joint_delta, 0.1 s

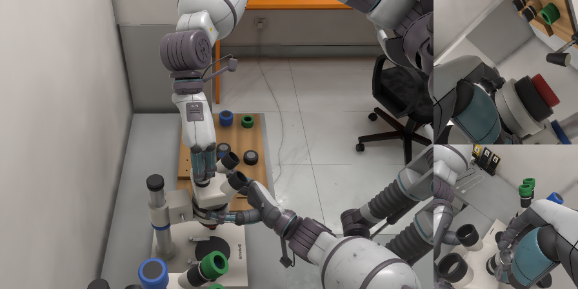R joints 134 13 -109 89 -45 46 143, 647 219 1188, 1 0 -100, -9 100 0, 25, tips 21 34 153, 34 79 154, 9 80 154. L joints 101 77 -118 132 102 37 -129, 621 215 1066, 99 -4 10, 4 100 0, 82, tips 21 -7 153, 34 -109 155, 9 -110 154. Torso joints 499. Base. Camera 618 868 1893, 0 -71 -70, -100 1 0

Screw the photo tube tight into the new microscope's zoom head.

R502499499501497499499485t501515496i499494498m500492497 L500501500501501500500485t501473498i499513500m499514498 B500500500
